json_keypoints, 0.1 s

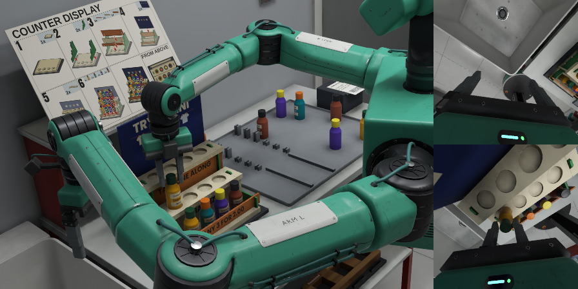R 614 0 172, 0 2 -100, -81 -58 -1, 34. L 617 344 259, 0 0 -100, 0 -100 0, 110. Base. Camera 35 1181 939, 32 -83 -46, -94 -32 -8
{"right": {"points": [613.6, -1.5, 291.6, 635.5, 16.0, 171.8, 591.9, -15.1, 171.3]}, "left": {"points": [617.3, 344.5, 378.8, 617.1, 279.5, 258.8, 617.1, 409.5, 258.8]}, "base": [0.0, 0.0, 0.000]}

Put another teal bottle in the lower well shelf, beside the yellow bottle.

{"right": {"points": [613.7, -1.9, 296.3, 635.5, 15.6, 176.6, 592.0, -15.5, 176.1]}, "left": {"points": [617.2, 344.3, 378.9, 617.0, 279.4, 258.9, 617.0, 409.4, 259.0]}}
